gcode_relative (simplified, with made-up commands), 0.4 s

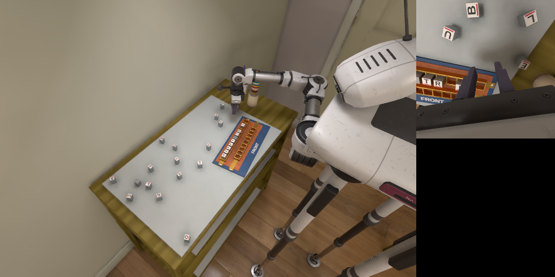R 676 -159 86, 0 0 -100, 60 -80 0, 33. Base. Camera 191 680 967, 40 -51 -76, -78 -63 1

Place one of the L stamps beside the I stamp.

G91 G1 X47.8 Y-16.8 Z-0.1 A0.2 B0.0 C-35.2 S33.5
